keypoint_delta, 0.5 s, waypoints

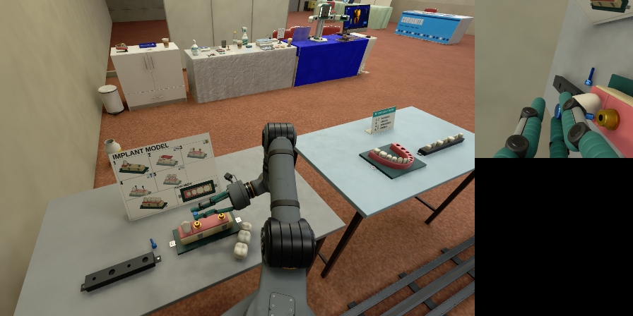R -152 666 488, -93 23 -30, -15 50 85, 21. Base. Camera 814, 0 64 77, 100 0 0

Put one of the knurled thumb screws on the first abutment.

R500513500499501507501494493 B500500500
